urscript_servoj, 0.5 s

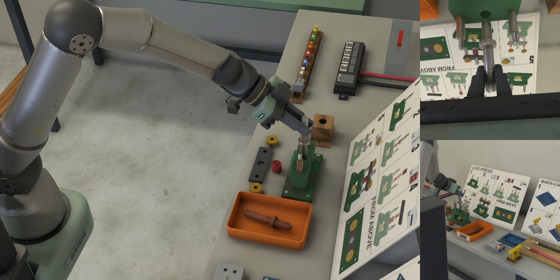R joints 73 27 24 110 -97 37 -64, 324 -557 168, 0 -79 -61, 100 0 0, 15. Torso joints 512. Base. Camera -672 -725 1132, 66 26 -70, 29 -95 -8
servoj([1.2712, 0.4645, 0.4225, 1.9237, -1.6964, 0.6537, -1.1208])
rq_move(220)
set_torso([0.512])
set_base([0.000, 0.000, 0.0000])

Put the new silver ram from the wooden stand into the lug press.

servoj([1.2765, 0.5298, 0.4314, 1.9479, -1.8228, 0.6838, -0.9938])
rq_move(255)
